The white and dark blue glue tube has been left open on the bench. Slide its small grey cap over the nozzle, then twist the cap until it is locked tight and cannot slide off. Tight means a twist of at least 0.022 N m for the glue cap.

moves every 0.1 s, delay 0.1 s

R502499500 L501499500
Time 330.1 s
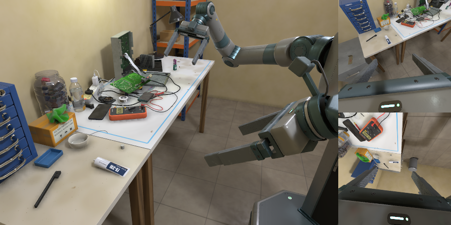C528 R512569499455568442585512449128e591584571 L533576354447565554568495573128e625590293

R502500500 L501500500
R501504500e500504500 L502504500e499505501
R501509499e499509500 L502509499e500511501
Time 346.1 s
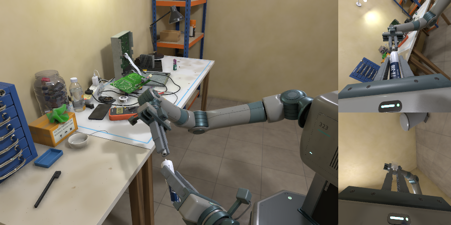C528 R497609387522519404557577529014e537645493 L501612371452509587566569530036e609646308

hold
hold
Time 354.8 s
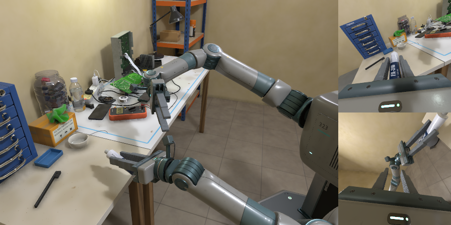C528 R499599412523520405492598519045e552573527 L456625402416522550553517583036e590634336

L466528532510484492500
L473530526508486494500
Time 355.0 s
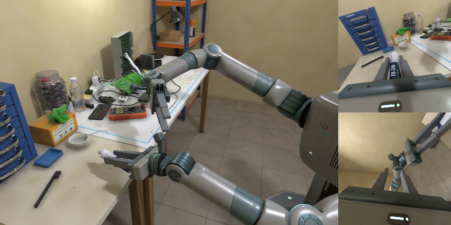C528 R499599412523520405492598519045e552573527 L450629408413523543546509588036e587633346

L481529519506490496500
L489526511504493498500
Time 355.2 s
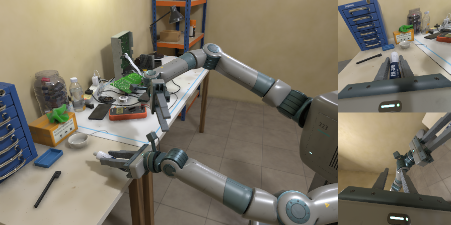C528 R499599412523520405492598519045e552573527 L445635412411525537539503592036e584633357

L495520506
L499514502
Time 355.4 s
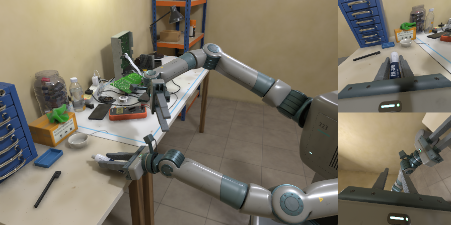C528 R499599412523520405492598519045e552573527 L442639414410525534536501593036e584633363

L501508501
L502504500
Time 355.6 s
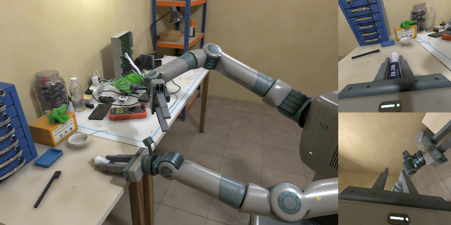C528 R499599412523520405492598519045e552573527 L442642415409525534535500594036e584634365

hold
hold
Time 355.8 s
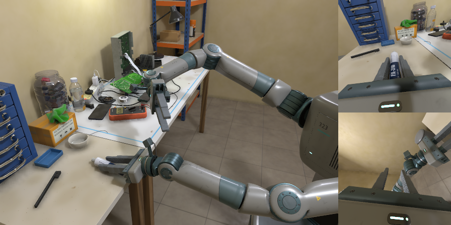C528 R499599412523520405492598519045e552573527 L442643415409525534535500594036e584634365

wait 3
L504498499
hold
hold
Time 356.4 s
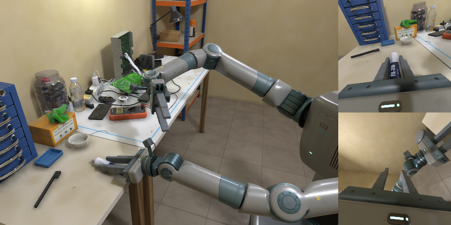C528 R499599412523520405492598519045e552573527 L442643415409525534535500594036e584635365

hold
L502498500500500500531
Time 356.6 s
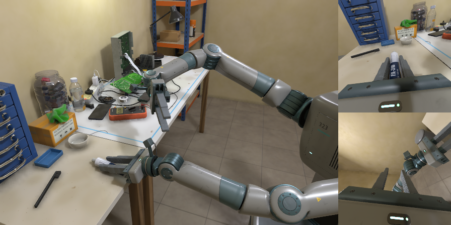C528 R499599412523520405492598519045e552573527 L442643415409525534535500594036e584635365

hold
hold
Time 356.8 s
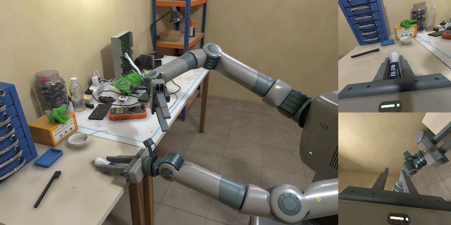C528 R499599412523520405492598519045e552573527 L442643415409525534535500594053e584635365

hold
hold
L507494499
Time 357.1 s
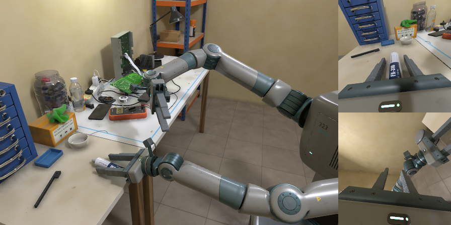C528 R499599412523520405492598519045e552573527 L442643415409525534535500594067e584635365

L513487496
L521477492
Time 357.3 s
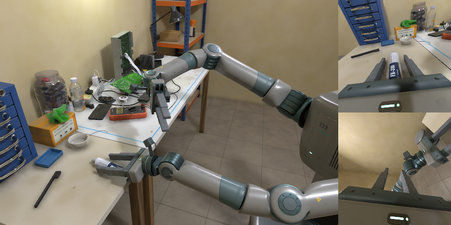C528 R499599412523520405492598519045e552573527 L443642415409525534535500594067e584635365

L528467489
L534461488
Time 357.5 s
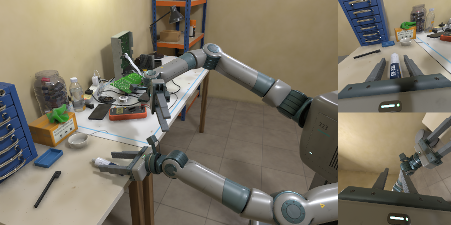C528 R499599412523520405492598519045e552573527 L446638413409525534535500594067e585637360

L536459487
L535461488
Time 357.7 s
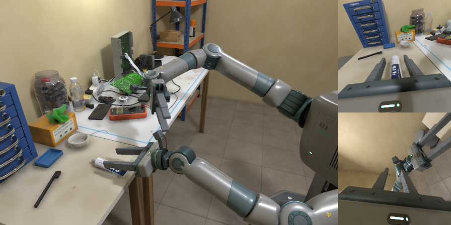C528 R499599412523520405492598519045e552573527 L452631411409525534535500594067e586639354

L531465489
L525471491
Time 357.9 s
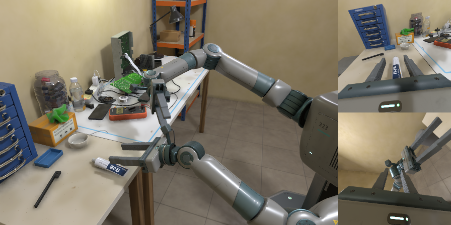C528 R499599412523520405492598519045e552573527 L458625409409525534535500594067e587639348

L519477493
L513485495
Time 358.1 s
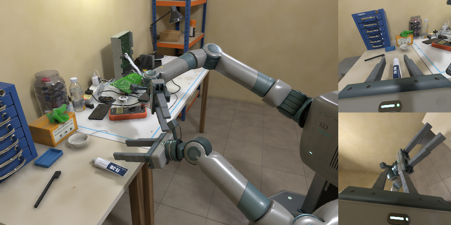C528 R499599412523520405492598519045e552573527 L462620407409525534535500594067e588639344

hold
hold
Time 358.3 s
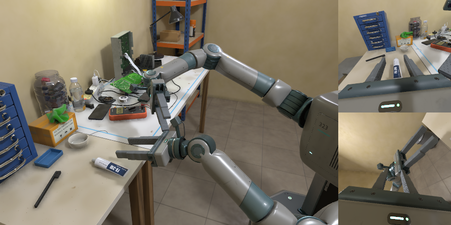C528 R499599412523520405492598519045e552573527 L464618407409525534535500594067e589639342

hold
hold
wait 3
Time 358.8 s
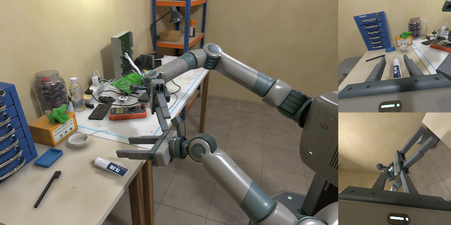C528 R499599412523520405492598519045e552573527 L464618407409525534535500594067e589638342

L500499499
hold
hold
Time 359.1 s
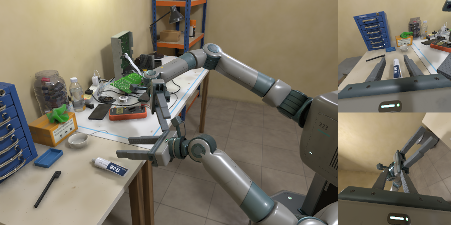C528 R499599412523520405492598519045e552573527 L464618407409525534535500594067e589638342

hold
hold
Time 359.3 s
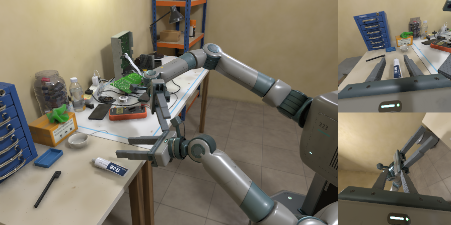C528 R499599412523520405492598519045e552573527 L464618406409525534535500594067e589638342

hold
hold
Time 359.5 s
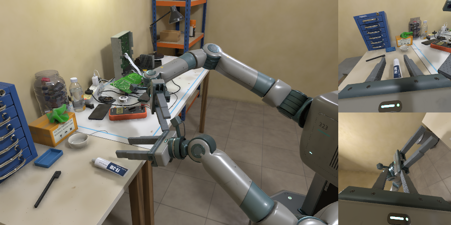C528 R499599412523520405492598519045e552573527 L464618406409525534535500594067e589638342

hold
hold
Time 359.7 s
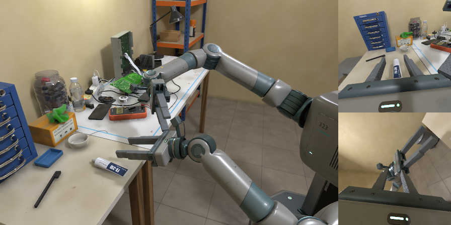C528 R499599412523520405492598519045e552573527 L464618407409525534535500594067e589638342

hold
hold
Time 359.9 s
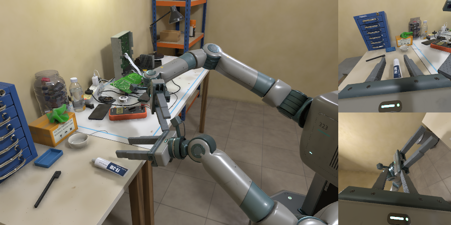C528 R499599412523520405492598519045e552573527 L464618407409525534535500594067e589638342

done
